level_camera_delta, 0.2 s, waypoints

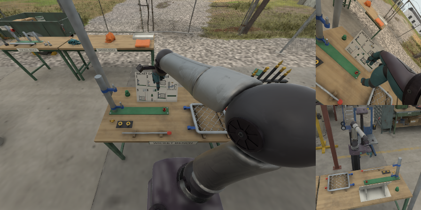R -6 405 497, 1 100 0, -20 0 98, 52, tips 15 13 124, 24 80 125, 6 81 125, -10 40 66, -21 39 60. Base. Head 0 50. Camera 1611, 0 77 64, 100 0 0

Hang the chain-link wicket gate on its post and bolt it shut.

R424592494500467500494t500502500i500498500m500498500r500500500l500500498 B500499500 E500500
